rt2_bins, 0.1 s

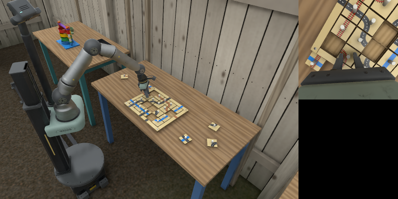R 623 30 817, 22 -10 -97, -45 -89 -1, 31. Base. Camera 285 -1169 1809, 22 74 -64, 96 -28 0

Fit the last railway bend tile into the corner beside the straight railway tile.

0 127 128 134 128 128 128 183 128 128 128
